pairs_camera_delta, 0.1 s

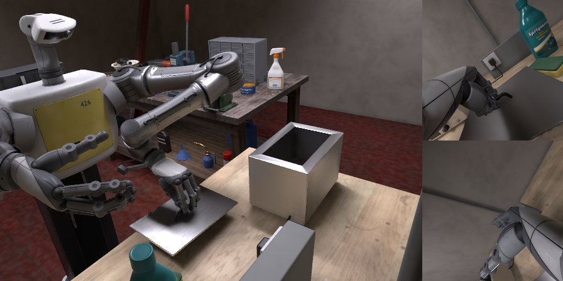R -159 31 497, 87 -36 33, 49 70 -52, 104, tips 9 -10 133, 25 112 135, 7 113 135, -11 113 131. L -69 184 852, 38 91 17, -68 15 72, 0, tips 17 -40 134, 25 -56 136, 7 -58 134, -11 -59 131. Camera 1467, -8 -89 -45

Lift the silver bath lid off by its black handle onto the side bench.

R: position x=+0 y=+0 z=+0 rotation rx=-0.1 ry=+0.0 rz=-0.1 | L: position x=+2 y=+24 z=+13 rotation rx=+0.1 ry=-0.1 rz=+0.0 grip=-1 thumb thumb_x=-1 thumb_y=-16 thumb_z=-6 index index_x=-3 index_y=+10 index_z=-4 middle middle_x=+0 middle_y=+2 middle_z=-2 ring ring_x=+0 ring_y=+3 ring_z=-2
